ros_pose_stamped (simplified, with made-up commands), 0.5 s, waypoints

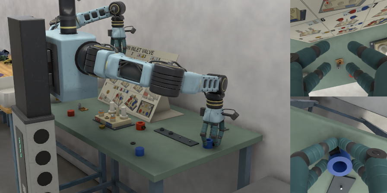R 446 -387 800, -1 0 -100, -89 -45 0, 0, tips 19 -8 131, 19 6 131, -19 26 131, -19 -23 131. L 401 283 1033, 0 0 -100, -17 -99 0, 24, tips 19 20 131, 19 -20 131, -19 -19 131, -19 19 131. Base. Camera -462 -1439 1354, 49 83 -27, 86 -51 -1
right_pose: {position: {x: 0.4459, y: -0.3874, z: 0.7997}, orientation: {x: 0.852, y: -0.523, z: -0.003, w: 0.001}}
right_gripper: {position: 0.0000}
right_thumb: {thumb_x: 0.0187, thumb_y: -0.0081, thumb_z: 0.1309}
right_index: {index_x: 0.0186, index_y: 0.0056, index_z: 0.1313}
right_middle: {middle_x: -0.0186, middle_y: 0.0259, middle_z: 0.1309}
right_ring: {ring_x: -0.0186, ring_y: -0.0229, ring_z: 0.1310}
left_pose: {position: {x: 0.4015, y: 0.2828, z: 1.0334}, orientation: {x: 0.996, y: -0.086, z: 0.001, w: 0.001}}
left_gripper: {position: 0.0237}
left_thumb: {thumb_x: 0.0186, thumb_y: 0.0199, thumb_z: 0.1310}
left_index: {index_x: 0.0186, index_y: -0.0200, index_z: 0.1312}
left_middle: {middle_x: -0.0186, middle_y: -0.0195, middle_z: 0.1312}
left_ring: {ring_x: -0.0186, ring_y: 0.0192, ring_z: 0.1313}
base: {forward: 0.0000, left: 0.0000, turn_left: 0.000}

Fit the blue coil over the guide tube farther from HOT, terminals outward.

right_pose: {position: {x: 0.4460, y: -0.3871, z: 0.8151}, orientation: {x: 0.853, y: -0.522, z: -0.003, w: 0.001}}
right_thumb: {thumb_x: 0.0187, thumb_y: -0.0044, thumb_z: 0.1293}
right_index: {index_x: 0.0186, index_y: -0.0001, index_z: 0.1282}
right_middle: {middle_x: -0.0186, middle_y: 0.0193, middle_z: 0.1297}
right_ring: {ring_x: -0.0186, ring_y: -0.0162, ring_z: 0.1290}
left_pose: {position: {x: 0.4015, y: 0.2829, z: 1.0334}, orientation: {x: 0.996, y: -0.086, z: 0.001, w: 0.001}}
left_gripper: {position: 0.0239}
left_thumb: {thumb_x: 0.0186, thumb_y: 0.0200, thumb_z: 0.1318}
left_middle: {middle_x: -0.0186, middle_y: -0.0191, middle_z: 0.1314}
left_ring: {ring_x: -0.0186, ring_y: 0.0195, ring_z: 0.1313}
